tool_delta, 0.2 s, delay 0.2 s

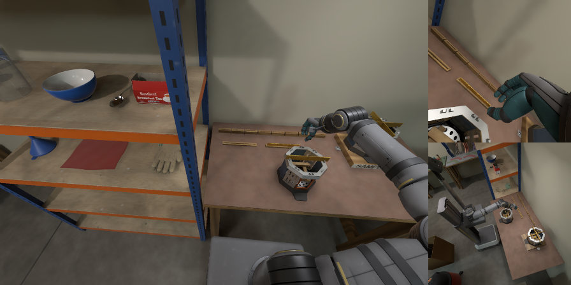R 371 495 495, -4 100 4, 8 -4 100, 22, tips 13 22 104, 17 57 106, 3 56 105. Base. Camera 667, 0 73 68, 100 0 0

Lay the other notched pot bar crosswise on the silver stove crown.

R503573577506497501499t500500500i500500500m500500500 B500500500
